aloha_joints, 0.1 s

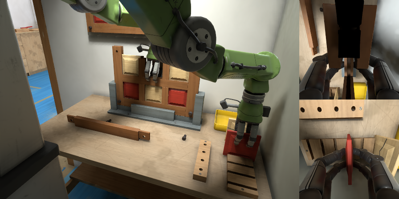R joints 39 -6 35 51 151 96 112, 387 -447 82, 0 0 -100, 100 0 0, 9, tips 19 -12 146, 18 13 146, -18 13 146, -18 -12 146. L joints -30 40 16 28 143 105 -4, 573 -63 201, 0 9 -100, 100 -3 -1, 15, tips 18 14 146, 18 -17 146, -18 -16 146, -18 15 146. Torso joints 831. Base. Camera -221 -331 470, 86 31 -41, 34 -94 1
[-0.519, 0.695, 0.271, 0.497, 2.494, 1.824, -0.074, 0.12, 0.018, 0.014, 0.146, 0.018, -0.017, 0.146, -0.018, -0.016, 0.146, -0.018, 0.015, 0.146, 0.682, -0.104, 0.618, 0.888, 2.636, 1.671, 1.956, 0.07, 0.019, -0.012, 0.146, 0.018, 0.013, 0.146, -0.018, 0.013, 0.146, -0.018, -0.012, 0.146, 0.831, 0.000, 0.000, 0.000]

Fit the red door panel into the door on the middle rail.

[-0.519, 0.693, 0.274, 0.499, 2.494, 1.825, -0.076, 0.00, 0.018, -0.012, 0.131, 0.019, 0.020, 0.125, -0.018, 0.021, 0.124, -0.017, -0.019, 0.127, 0.682, -0.103, 0.618, 0.888, 2.635, 1.671, 1.956, 0.00, 0.019, 0.013, 0.131, 0.018, -0.024, 0.123, -0.018, -0.022, 0.124, -0.018, 0.022, 0.124, 0.831, 0.000, 0.000, 0.000]
